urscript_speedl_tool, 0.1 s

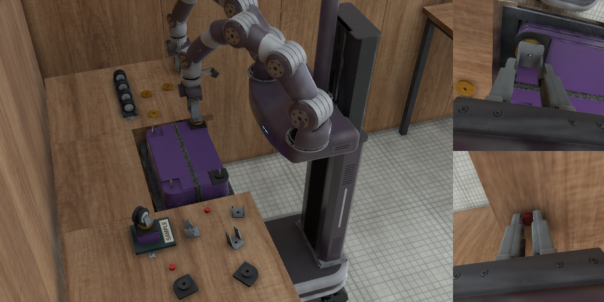R -206 1253 1969, -1 100 1, -96 -1 -29, 16. L -130 1187 1577, 0 100 1, 30 1 -95, 37. Base. Camera 1273, -1 66 75, 100 1 0

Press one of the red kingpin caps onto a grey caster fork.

speedl(in_tool([-0.001, 0.001, -0.049, 0.00, 0.00, 0.00]), a=5) # right
rq_move(255) # right
speedl(in_tool([0.001, 0.001, 0.007, 0.00, 0.00, 0.00]), a=5) # left
rq_move(181) # left
set_base([0.000, 0.000, 0.00])
